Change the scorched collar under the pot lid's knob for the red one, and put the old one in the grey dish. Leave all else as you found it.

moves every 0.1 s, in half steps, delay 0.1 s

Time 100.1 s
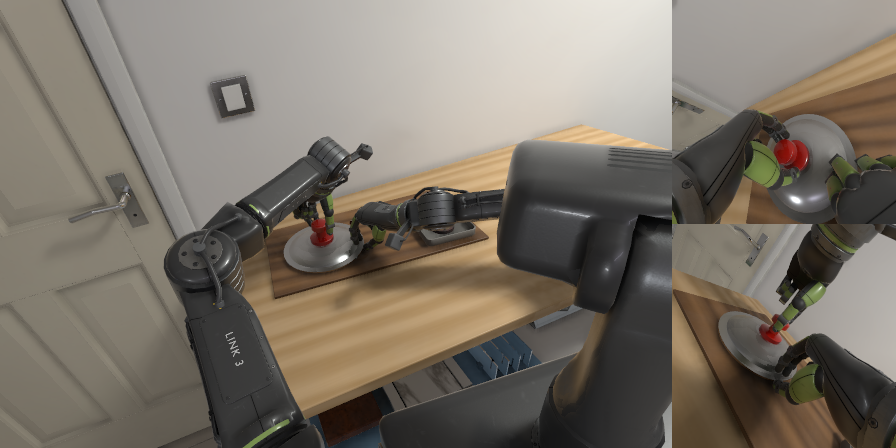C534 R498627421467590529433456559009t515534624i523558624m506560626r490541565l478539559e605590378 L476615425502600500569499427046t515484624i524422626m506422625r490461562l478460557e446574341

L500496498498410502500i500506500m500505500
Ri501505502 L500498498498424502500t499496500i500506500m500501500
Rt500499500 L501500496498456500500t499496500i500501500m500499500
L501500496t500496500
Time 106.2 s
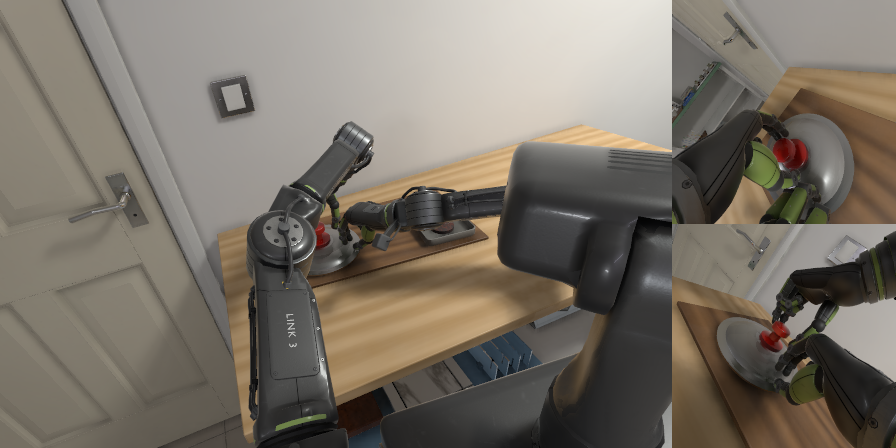C534 R493625419467590529432456559009t515536623i524561625m506560625r490541566l478539559e600589378 L475615423501600500599499486054t515488624i524419625m506418625r490460566l478461559e469575349

Rt501495502 L491500493500496500500
Rt501494502 L493498495
Rt501493502i500499500
Rt501492502
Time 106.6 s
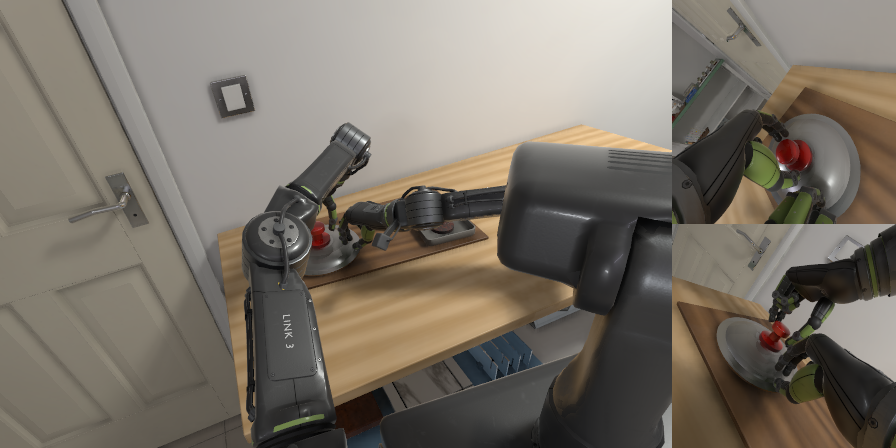C534 R492625419467590529432456559009t515537624i524561625m506560625r490541566l478539559e600588378 L473615422501600500599499488054t515488624i524419625m506418625r490460566l478461559e468575349

Lt500495500i500505500m500505500
Rt501491502i499499500
Rt501490502 Li500505500m500505500
Lt500496500i500504500m500505500
Rt501489502i500499500 Lt500496500i500504500m500505500
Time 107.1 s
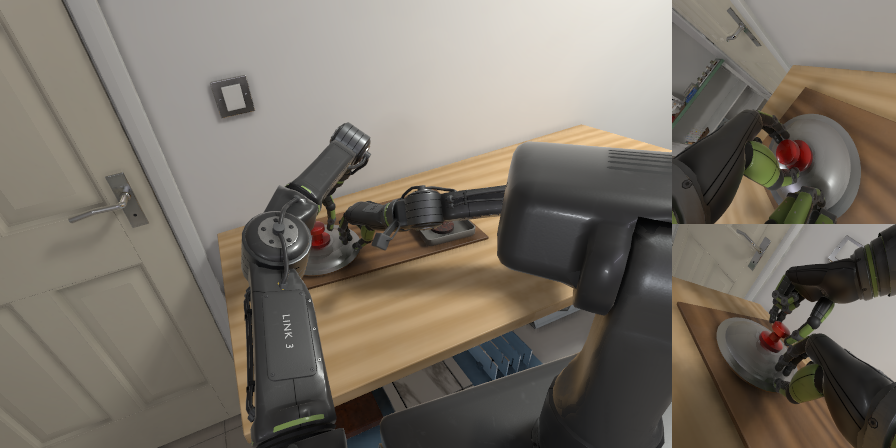C534 R492625419467590529432456559009t515536624i523560625m506560625r490541566l478539559e600588378 L473615422501600500599499488045t515483624i524424625m506423625r490460566l478461559e468575349

Lt500496500i500504500m500505500
Rt502489502 Lt500496500i500504500m500505500
Rt502489502 Lt500496500i500504500m500501500
Rt502488502 Lt500496500i500499500
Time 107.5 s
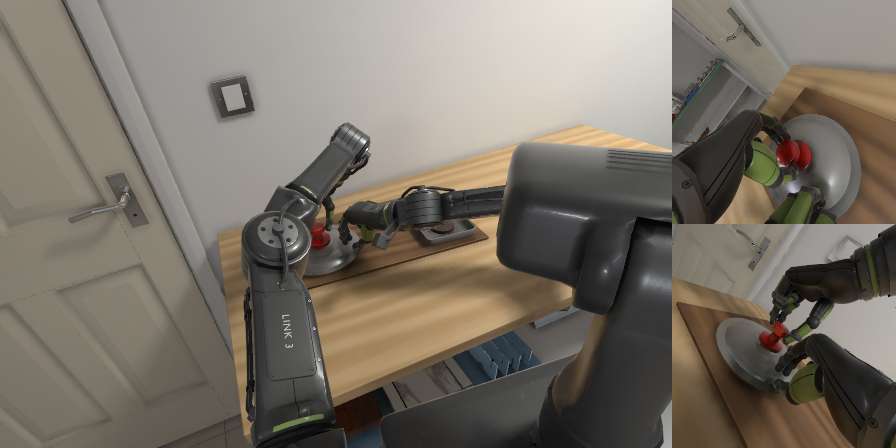C534 R492625419467590529432456559009t515535624i523559625m506560625r490541566l478539559e600588378 L473615422501600500599499488036t515479624i524428625m506428625r490460566l478461559e468575349

Ri501501500 Lt500498499i500501500m500502499
Lt500492498i499504499m500506498r500500498l501500499
Rt502488503 Lt501486496i499508498m500509497r500500497l501500497
Rt501487503 Lt501484496i499509498m500510497
Ri500501500 Lr500500497
Lt501485497r500500497l501499497
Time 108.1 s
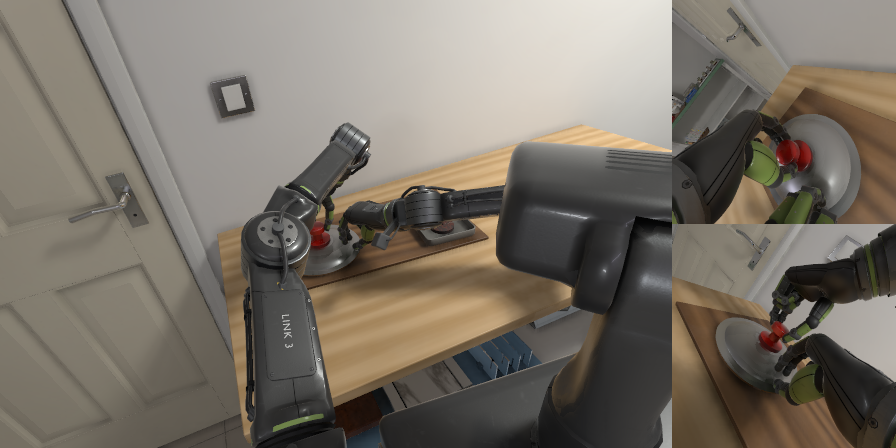C534 R492625419467590529432456559010t515535624i524560625m506560625r490541566l478539559e600588378 L473615422501600500599499488032t515476624i524429625m506429625r490460563l479461557e468575349

Rt501486503
Lr500500497
Rt501485503 L500498500500506500500r500499497l500500498
L500500500500538500500
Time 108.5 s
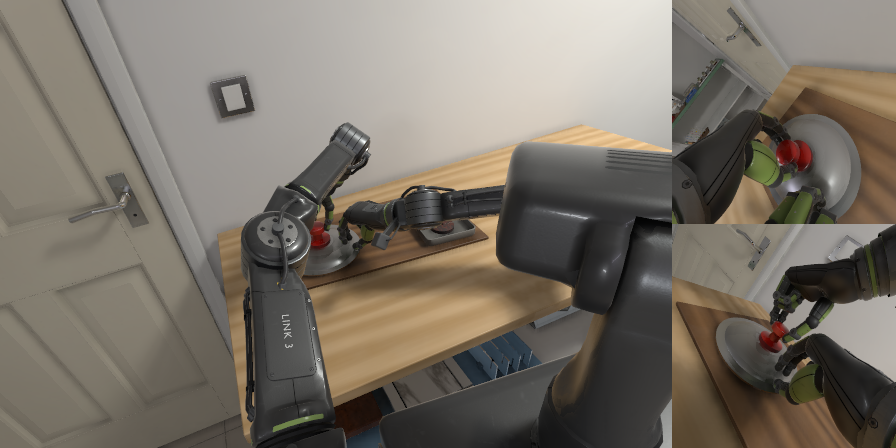C534 R492625419467590529432456559010t515535624i524560625m506560625r490541566l478539559e600588378 L473615422501600500599499487032t515476624i524429625m506430625r490460560l479460554e468575349

Rt502484503 L498500500500572500500e413488471
L498500498502592500500r500499498l500499498
L498500498502602498500
Rt502484503 L500500498500606498500
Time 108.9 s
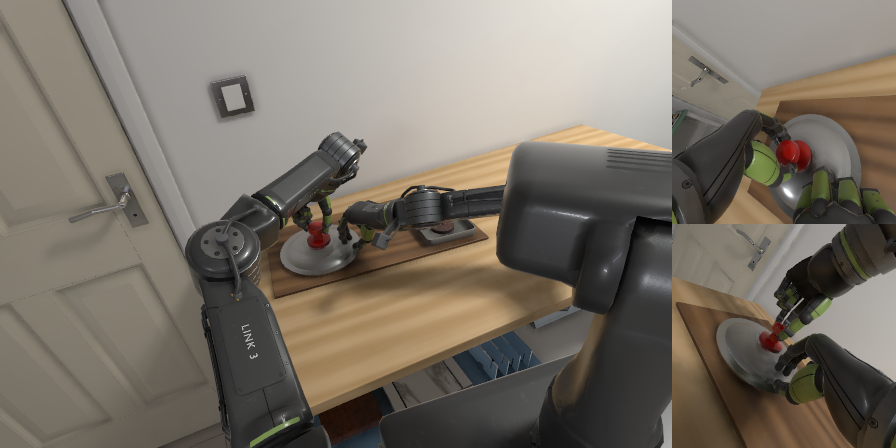C534 R492625419467590529432456559010t515535624i524560625m506560625r490541566l478539559e599588378 L473615423500600500577500436032t515477624i524429625m506430625r490459558l479460552e452573343

Rt502483503 L500502498500608500500r499499499l500499499
L500502498502606500500
L500502498502602498500
L500502498500580498500t500491498i500504499m500505499
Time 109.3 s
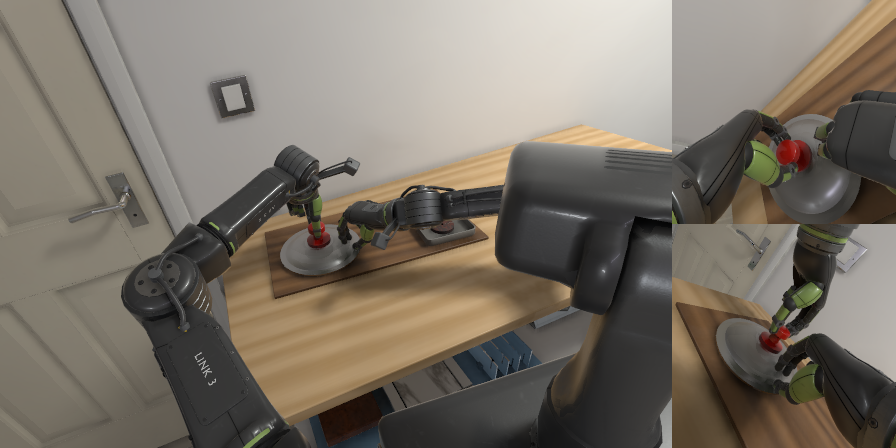C534 R492624419467590529432456559011t515534624i524560625m506560625r490541566l478539559e600588378 L473615422500600500498500400032t515476624i524429625m506430625r490458556l478458551e432580334

Rt502483502 L500502498500544498500t500499500i500501500m500501500r501500500
L500502498500498500500t500502500i500498500m500498500
L500502498500448500500t500504500i500496500m500496500
L500500500498414500500t500506500i500494500m500494500r500501502l500501501
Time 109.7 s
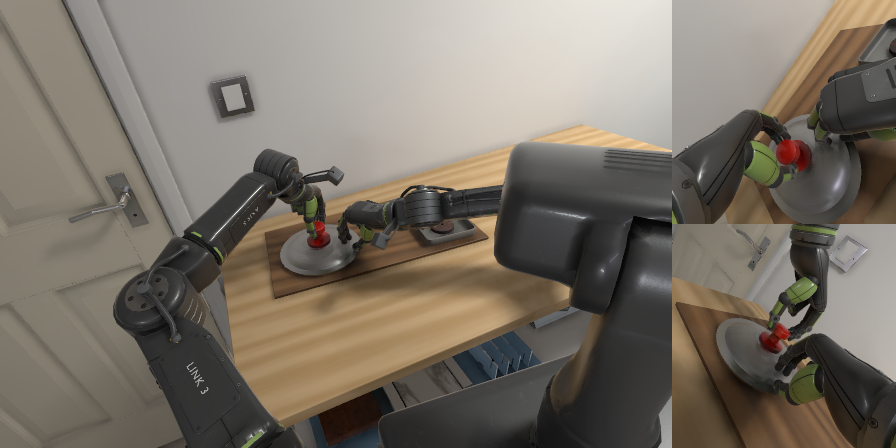C534 R492625419467590529432456559011t515534624i524560625m506560625r490541566l478539559e600588378 L473615422500600500489500401036t515478624i524427625m507427625r491458556l478458551e431582333

Rt502483503 L500498500498398500500i500494500m500495500r500501504l500501503
L502496500500392500500i500498500m500497500l500501503
L502496500500388500500r500501506l501502506
L500496500498390502500t500494500i500505500m500505500r499501507l501502506
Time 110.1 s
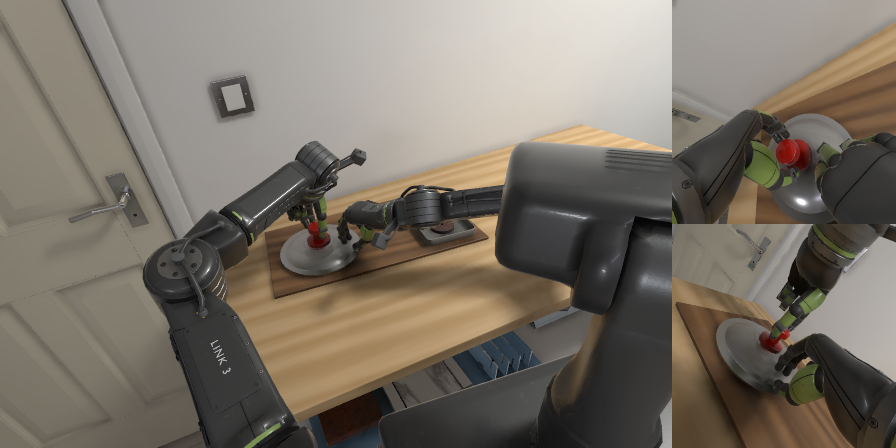C534 R492625419467590529432456559011t515534624i524560625m506560625r490541566l478539559e599588378 L473615422501600500561499421046t515483624i524422625m507422625r491459560l478460554e441575338

Rt503483503 L500498500498402502500t500494500
L500498500498410502500t500495500i500504500m500505500
L500498498498432500500t500501500i500504500m500505500
L502498498500468500500i500504500m500505500
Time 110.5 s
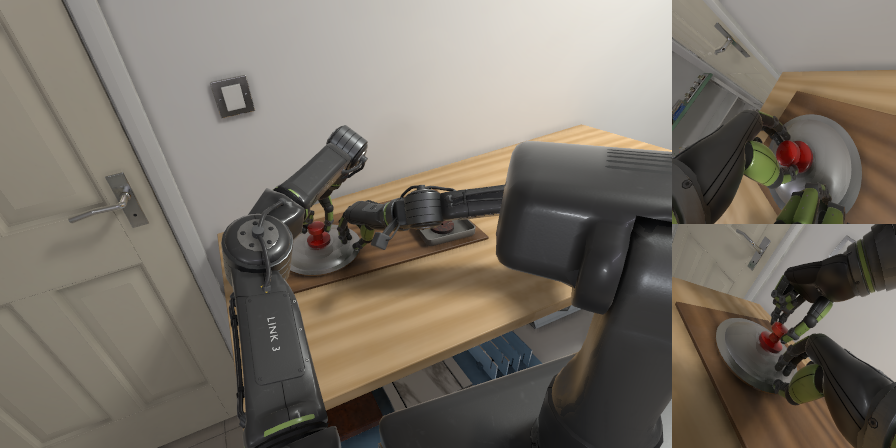C534 R492625419467590529432456559011t515534624i524560625m506560625r490541566l478539559e599588378 L473615423501600500598499480037t514479624i524427625m506427625r490460566l479461559e462574347

Li500504500m500505500
Li500504500m500501499
L500500498t500494500i499501500m500503499r500500499
Rt502483502 L500500498500522500500t501487498i499504499m499506498r500500497l500499498
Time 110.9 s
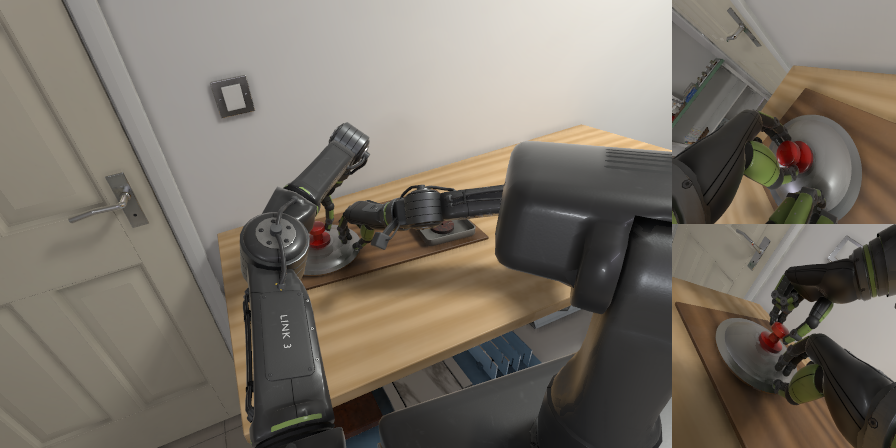C534 R492625419467590529432456559011t515534624i524560625m506560625r490541566l478539559e599588378 L473615423501600500599499488036t515481624i524430625m507430626r490460566l479461559e467575349

L500500498500558500500t501482496i499507498m499509497l501500497
L500500498500582500500t501484496r500500497l501499497
Rt501482503 L500500498500596500500t500484496i499509498m500510497r500500497l501499497
L500500500500604498500r500500497
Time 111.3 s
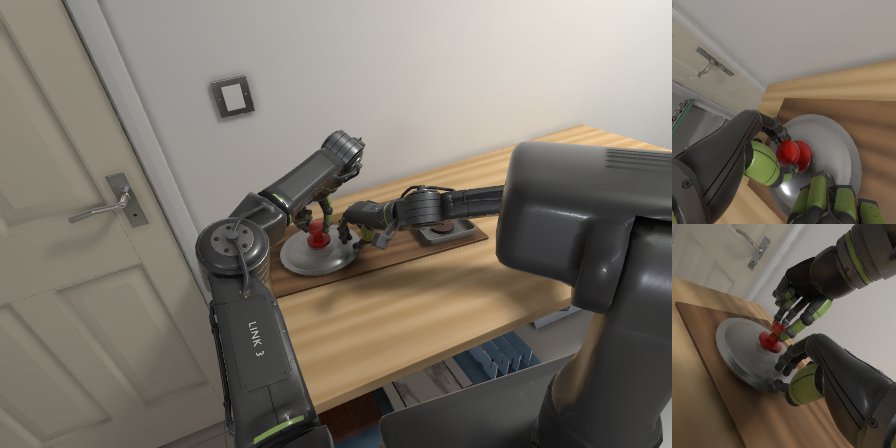C534 R492625419467590529432456559011t515534623i524560625m506560625r490541566l478539559e599588378 L473615423500600500583500445032t516477624i524430625m506430625r490460563l479461556e455573344

L500500500502608498500r500500497l500500498
L500500498502606498500r500499497l500500498
Rt502483503 L500502498500602498500
L500502498500596500500t500487498i499507499m500508498r500500498l500500498
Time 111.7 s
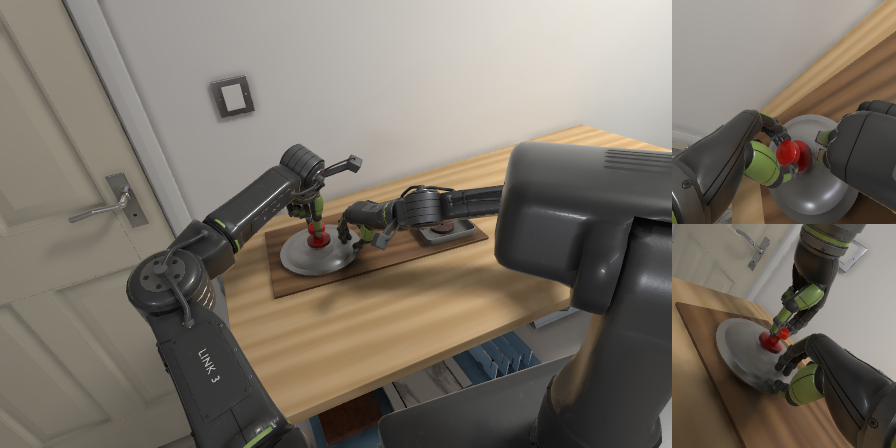C534 R492625419467590529432456559012t515534624i524560625m506560625r490541566l478539559e600588378 L473615423500600499508499400032t515477624i523430625m506431625r490459559l479460553e433579334

L500502498502564500500t500495499i500503499m500503499r500501500l501500500
Lt500501500i500499500m500499500r500501501l500500501
Rt502484503 L500502498498472498500t500503500i500497500m500497500r500500502
L500500498498428498500t500505500i500495500m500495500
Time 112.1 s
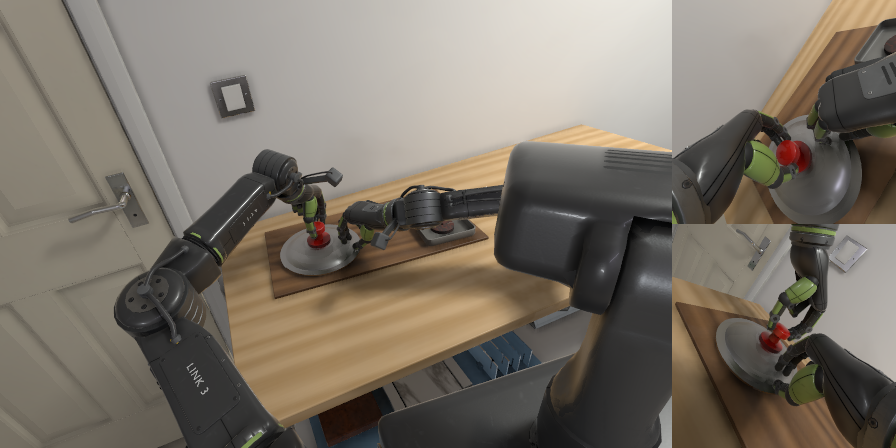C534 R492625419467590529432456559011t515534624i524560625m506560625r490541566l478539559e600588378 L473615423500600500483500402034t516479624i524429625m506429625r490460559l479460553e431582333

L500500500498404500500t500506500i500494500m500493500r500500502l500500502
L500498500500394500500t500504500i500495500r500500502
L500496500500390502500i500498500m500497500r500500502
L500496500498388502500t500498500i500501500m500501500r500500505l501501505
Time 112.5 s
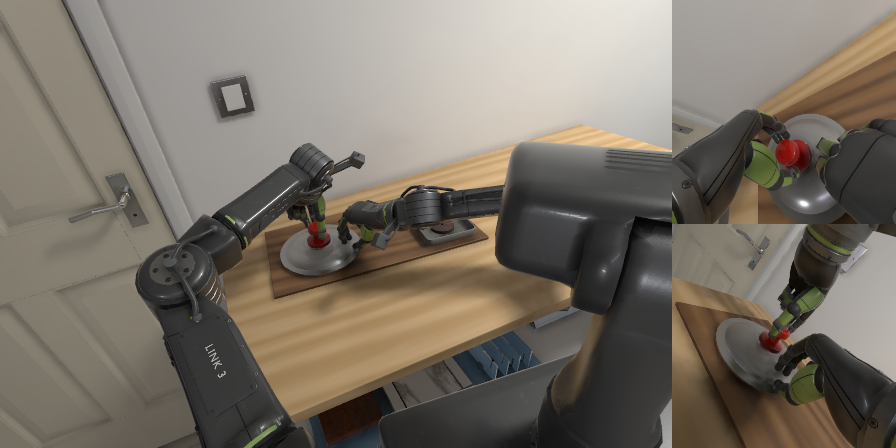C534 R492625419467590529432456559011t515534624i524560625m506560625r490541566l478539559e599588378 L473615422501600500552499415047t515484624i524423625m506422626r490460562l478460555e438576337

L502496500498394502500t500494500i500505500m500505500
L502496498498406502500m500505500
L500498498498418500500i500505500m500505500l500500501
L500498498500450500500t500501500i500504500m500505500
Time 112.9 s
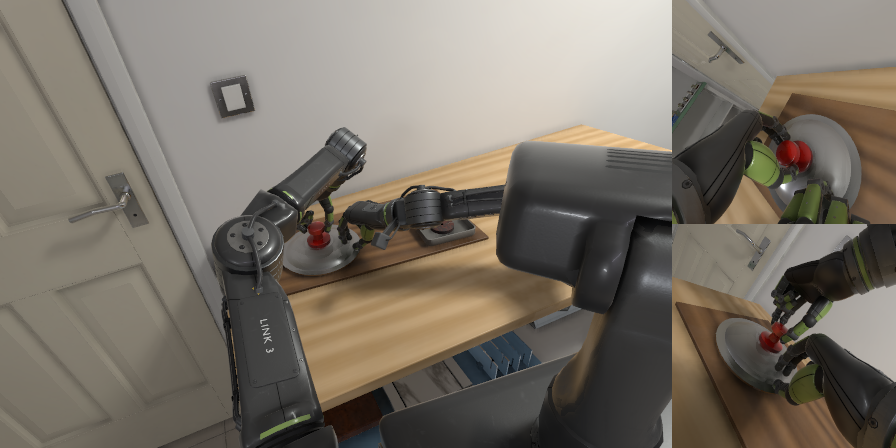C534 R492625419467590529432456559011t515534624i524560625m506560625r490541566l478539559e599588378 L473615423501600500596499473038t515480624i524427625m506426626r490460566l479461560e459574346

Li500504500m500505500
Lt500499500i499500500m500501499
Lt500492499i499502499m500503498r500499499l500500499
L500500498498506500500t501486498i499505499m500505498r500500497l501500497
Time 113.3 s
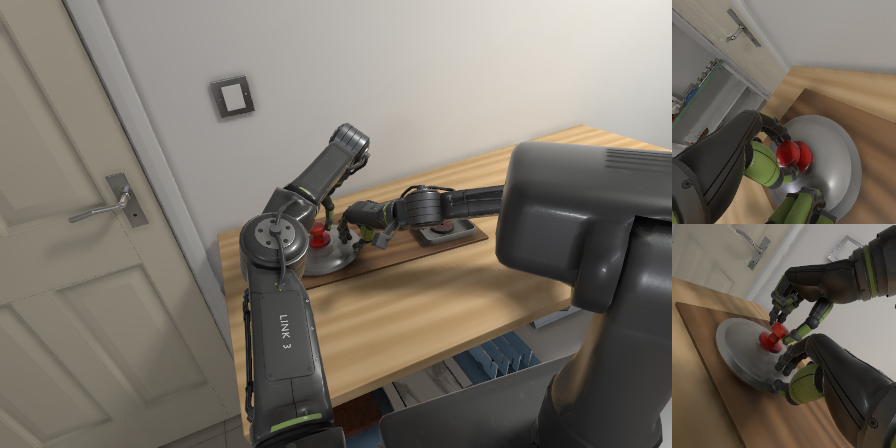C534 R492625419467590529432456559011t515534624i524560625m506560625r490541566l478539559e599588378 L473615423501600500599500488036t515480624i523429625m506429625r490460566l479461560e467576349

L500500498500538500500t501483496i500508498m500508497
L500498498502572500500m500508498r500500497
L498500498502592498500i499509498m500509497r500500497l501500497
L498500500500602498500m500509498r500500497
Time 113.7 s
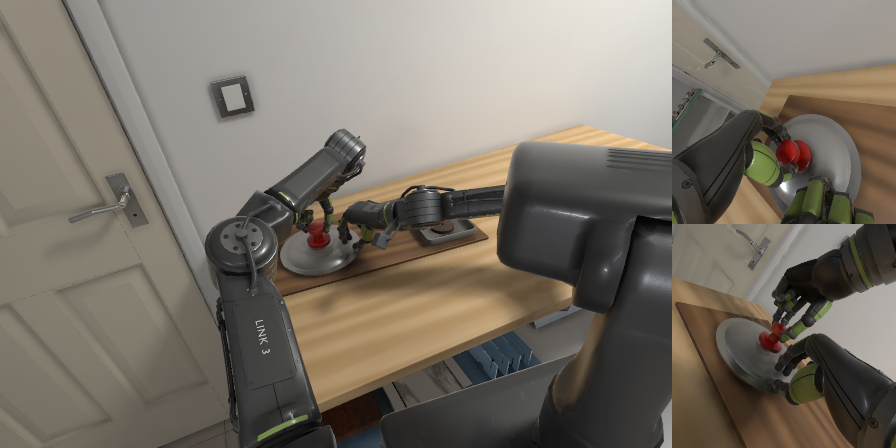C534 R492625419467590529432456559011t515534624i524560625m506560625r490541566l478539559e599588378 L473615423500600500588500453032t516477624i524430625m506430625r490460563l479461557e457573346

L500500500500606500500t500484497r500500497
L500500500502608500500r500500497l500500498
L500500498500604498500
L500502498500600498500
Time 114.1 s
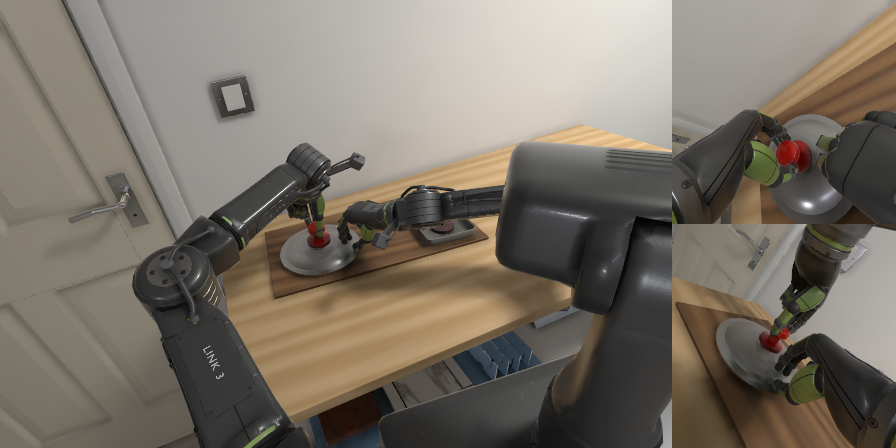C534 R492625419467590529432456559011t515534624i524560625m506560625r490541566l478539559e600588378 L473615423500600500527500404032t516477624i523430625m506430625r490460559l479461554e438576336

L500502500502582498500t500491498i500505499m500505498
L500502500502544498500t500499500i500501500m500501500r500500501l500500501
Rt502483503 L500502500500498500500t500502500i500498500m500498500
L500500498498448500500t500504500i500496500m500496500
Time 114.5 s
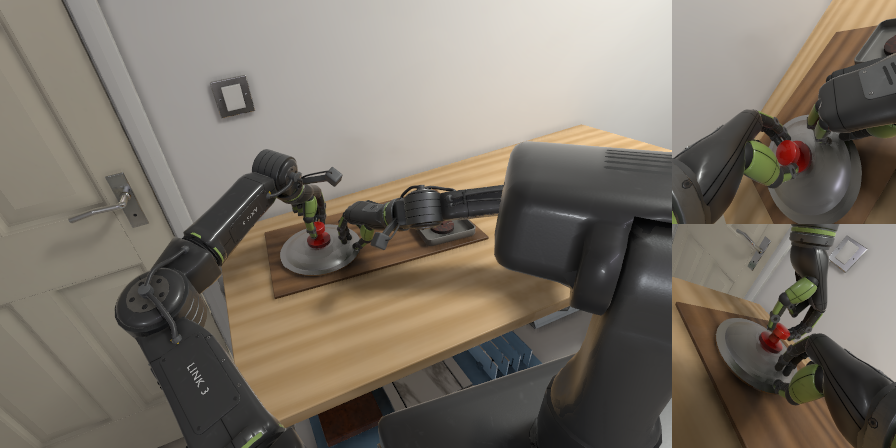C534 R492625419467590529432456559011t515534624i524560625m506560625r490541566l478539559e600588378 L473615423500600500480500402034t516478624i523430625m506430625r491460559l479461554e431582334

L500500498498414500500t500506500i500494500m500493500r500500502l500500501
L502498500500398500500i500493500m500493500r500500503l500500502
L502498500500392500500t500503500i500497500m500496500r500499503e572460533
L500496500500388500500r500499504
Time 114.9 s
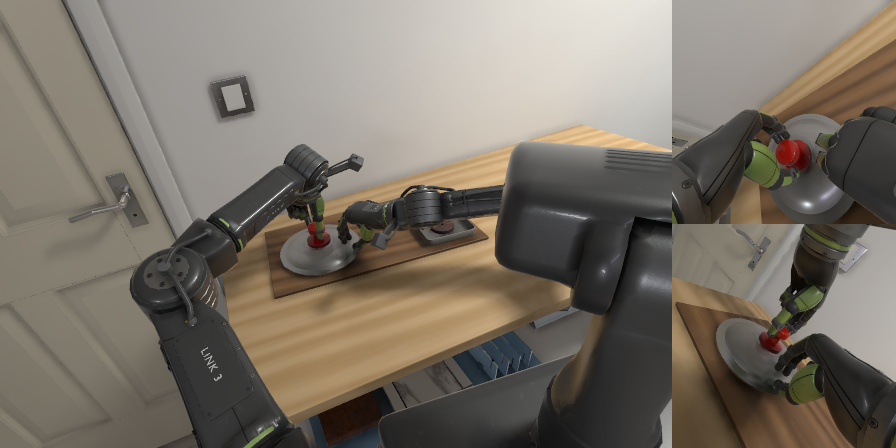C534 R492624419467590529432456559011t515534624i524560625m506560625r490541566l478539559e599588378 L473615422501600500543499410046t515484624i524423625m506422625r491461562l479461555e437576336

L500496500498392502500t500493500i500505500m500505500r499499504l500500504
L500496498498400502500t500494500
L500498498498410502500i500504500m500505500
L500498498498432500500t500499500i500504500m500505500
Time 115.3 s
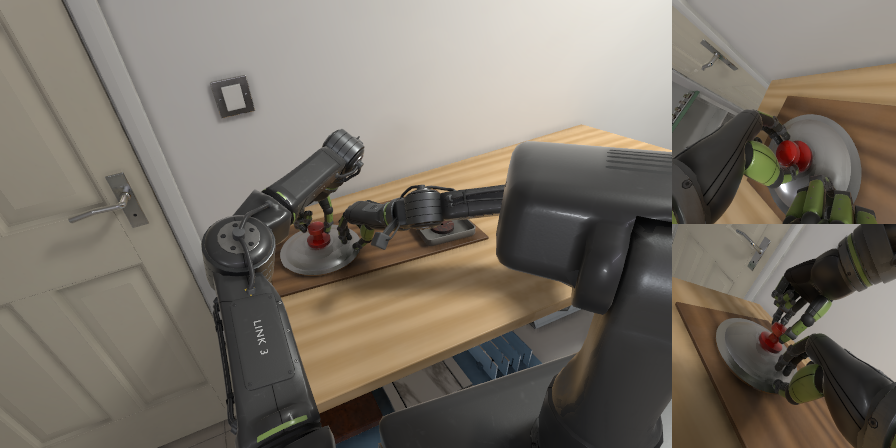C534 R492625419467590529432456559011t515534624i524560625m506560625r490541566l478539559e599588378 L473615423501600500594499466039t515480625i523426625m506426625r490459566l478461559e457573345

L500498498500468500500t500501500i500504500m500505500
Lt500501500i500504500m500505500
Lt500499500i500499500m500501500
Lt501491499i500502500m500503499r500500499l501500499
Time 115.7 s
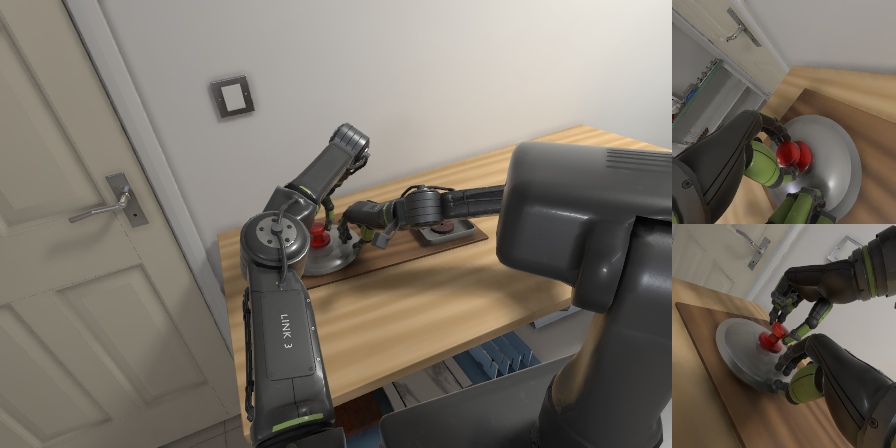C534 R492624419467590529432456559011t515534624i524560625m506560625r490541566l478539559e599588378 L473615423501600500599499488036t515481625i524430625m506430626r490459566l478461560e467575349

L502500498498520500500t501484497i499505499m500506498r500500497l501500497
Rt501483502 L500500498500556500500m500507497
L498500498502584500500i499507498m500508497r500500497
Rt501482502 L498500498502598498500t500486497i499508498m500510497r500500497l501499497
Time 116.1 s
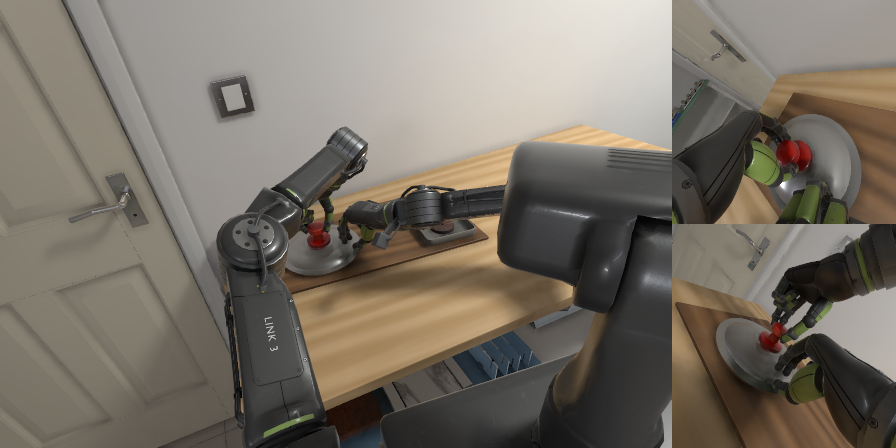C534 R492625419467590529432456559011t515534624i524560625m506560625r490541566l478539559e599588378 L473615423500600500592500461033t516477624i523429625m506430625r490460564l479461557e461573346

L500500500500604498500t500484496i499509498
L500500500500608500500t499483496r500500497
L502500500500608500500r500500497l500500498
L502502500502604498500l500500498
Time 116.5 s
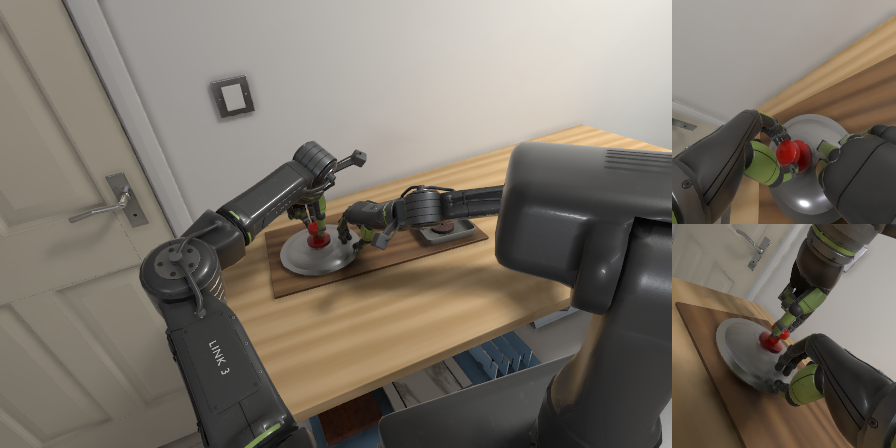C534 R492625419467590529432456559011t515534624i524560625m506560625r490541566l478539559e599588378 L473615423500600499527499404032t516477624i523430625m506430625r490460560l479460554e436576335

L500502498502596498500t500486497i500507499m500508498
L500502498502566498500t501495499i500502499m500503499r500500501l500500501
L500502500t501501500i500499500m500499500
Rt502484503 L500502500498472500500t500503500i499497500m500497500
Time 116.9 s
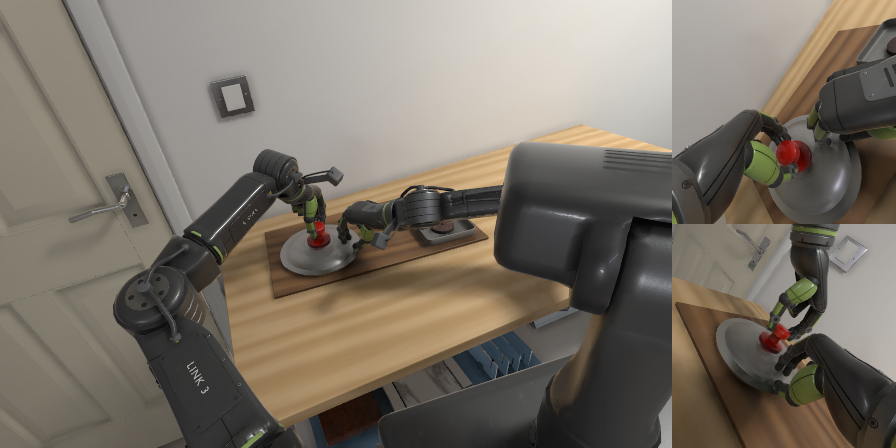C534 R492625419467590529432456559012t515533624i524560625m506560625r490541566l478539559e599588378 L473615423500600500480500402033t516478624i524430625m506430626r490460560l479460553e431581333

L502500500498428500500t500505500i500495500m500495500
L502498498500404500500t500506500i500493500m500493500r500500502l501500502
Rt502484503 L500496500500394500500t500504500i500496500m500495500l500500503
L500496500500390500500i500498500r500500502l500500503
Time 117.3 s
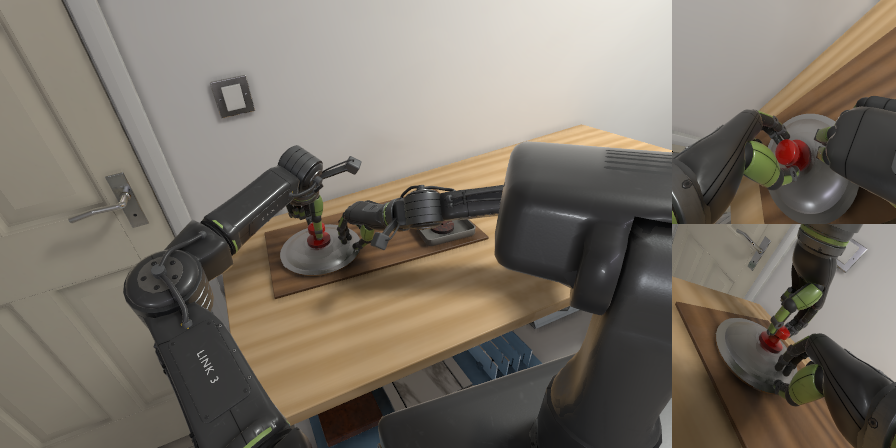C534 R492625419467590529432456559011t515534624i524560625m506560625r490541566l478539559e599588378 L473615422501600499543499410046t515484624i523423625m506423626r490460562l479460556e439575337

L500496500500388502500t500497500m500502500r500500504l500501504
Rt502484503 L500498500498396502500t500494500i500504500m500506500
L502498498498406502500
L500498498498418502500t499495500i500504500m500506500
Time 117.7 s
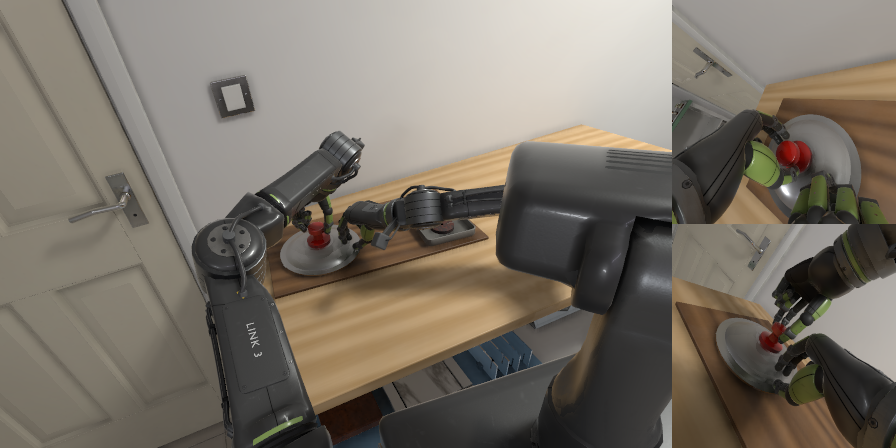C534 R492625419467590529432456559011t515534624i524560625m506560625r490541566l478539559e599588378 L473615423501600500591499458040t515481624i523424625m506426626r490460565l479461559e454573344

L500498498498450500500t500501500i500504500m500506500
Li500504500m500506500
Rt501484503 Li500504500m500501499
Li500504500
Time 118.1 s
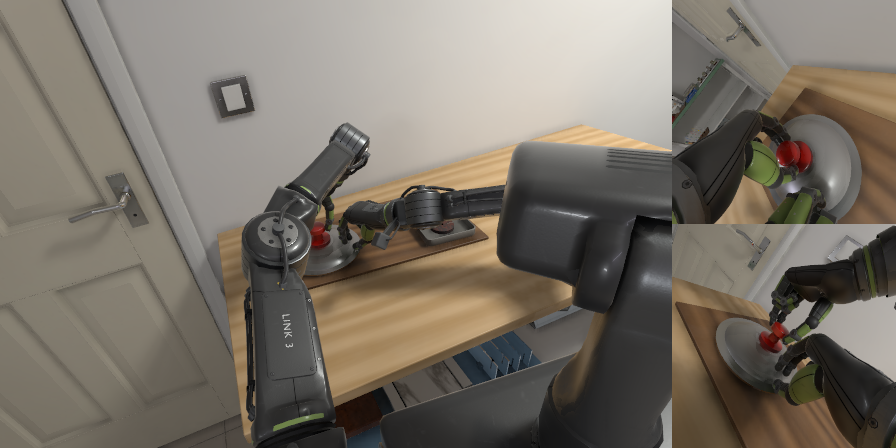C534 R492625419467590529432456559011t515534624i524560625m506560625r490541566l478539559e599588378 L473615423501600500599499488036t515481624i523429625m506430626r490460566l479461559e468575349

Rt501484503 L502498498500506500500t500498500i500499500m500503499
L502498500500538500500t500492499i500502500m500507499r500500499l500500499
L500500500502572500500t501486498i499506499m500509498r500500497l501500497
L500500498502592498500t501483496i499508498m500511496
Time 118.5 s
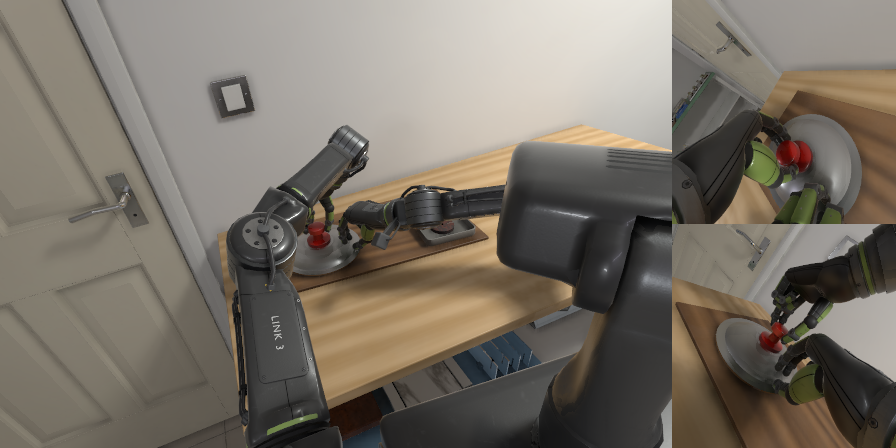C534 R492625419467590529432456559011t515534624i524560625m506560625r490541566l478539559e599588378 L473615423500600499595500469034t515479624i524429625m506431626r490460565l478461559e463574347

Rt501484503 L500500498500602498500r500500497l501499497
Rt501484503 L500500500500606500500t500483496i499508498m500511496r500500497l501499497
L502500500502608498500m500511497
L502500498502606498500r500500497l500500498
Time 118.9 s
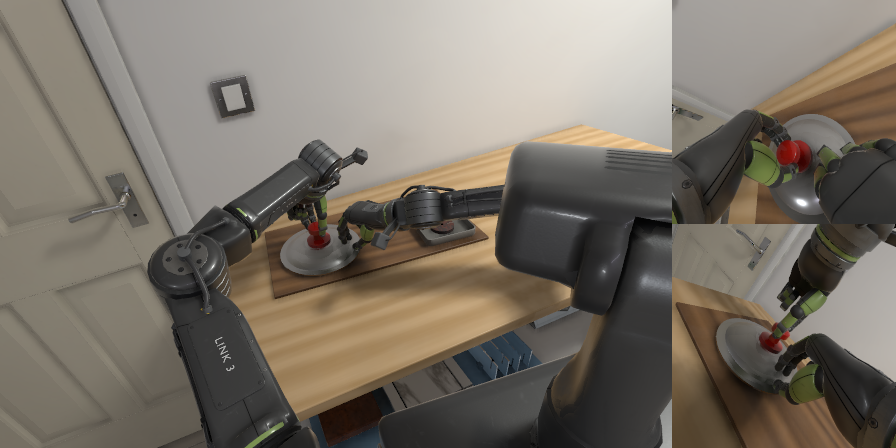C534 R492624419467590529432456559011t515534624i524560625m506560625r490541566l478539559e600588378 L473615423500600499546499411032t516478624i523430625m506431625r490460561l479460555e442573338

L502502498500602500500r500499497l500500498
L502502498500580500500t500491498i500505499m500506498r500500499l500500499
L500500498500544498500t500499500i500501500m500501500r500500501l500500501
L500500498500498498500t500502500i500498500m500498500
